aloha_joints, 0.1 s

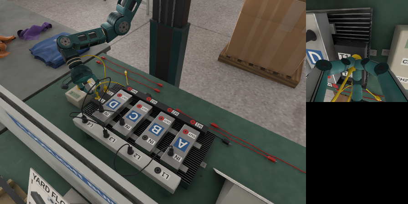R joints 19 30 62 52 -91 110, 530 -28 116, -10 29 -95, -54 -82 -19, 1, tips 0 -12 150, 1 1 149, -12 7 150. Torso joints 811. Base. Camera 917 548 769, -57 -36 -74, -55 83 3
[0.335, 0.520, 1.091, 0.914, -1.588, 1.916, 0.01, 0.000, -0.012, 0.150, 0.001, 0.001, 0.149, -0.012, 0.007, 0.150, 0.811, 0.000, 0.000, 0.000]

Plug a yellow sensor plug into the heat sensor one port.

[0.334, 0.521, 1.066, 0.912, -1.573, 1.898, 0.13, -0.002, 0.016, 0.131, -0.012, -0.006, 0.140, 0.019, -0.018, 0.118, 0.811, 0.000, 0.000, 0.000]
